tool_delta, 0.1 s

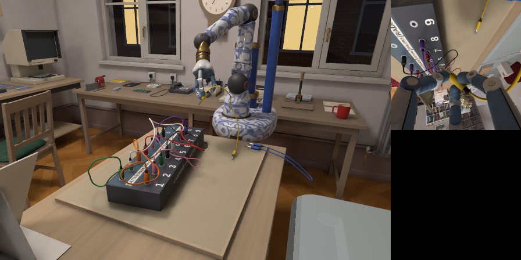R 39 243 1026, 4 77 -64, 64 -51 -58, 16, tips 0 -21 147, 12 5 146, -13 6 146. Base. Camera 478, 0 36 93, 100 -1 0

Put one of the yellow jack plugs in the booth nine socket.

R478461491480506528485t500500500i491500496m510498496
